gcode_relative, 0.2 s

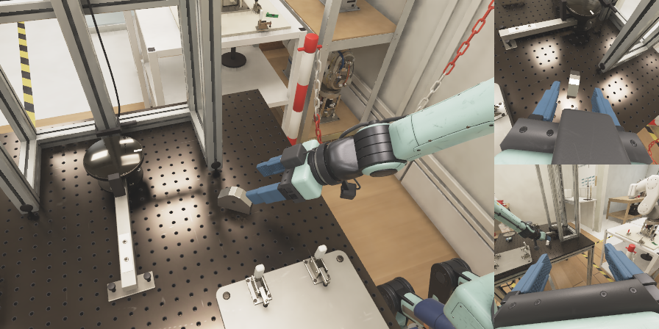R 237 -71 328, 48 86 -17, 88 -46 14, 94. L 265 495 91, 45 61 -66, 80 -60 0, 58. Camera -100 674 596, 61 -25 -75, -33 -94 5

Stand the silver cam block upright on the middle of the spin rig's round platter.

T2 G91 G1 X-3.6 Y-2.5 Z-3.5 A0.1 B0.2 C0.2 S58.2
